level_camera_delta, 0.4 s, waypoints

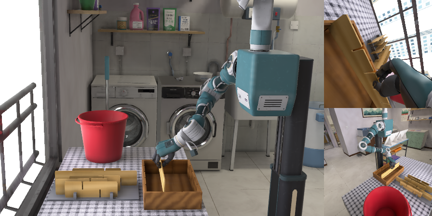R 16 651 1711, -15 87 46, -97 -3 -26, 0, tips 17 42 122, 22 56 125, 4 54 123, -10 38 59, -21 37 55. Base. Camera 1502, 1 23 97, 100 -2 0

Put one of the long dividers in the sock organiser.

R500527500t502517492i499491497m500493497r500500500l501500500 B500500500
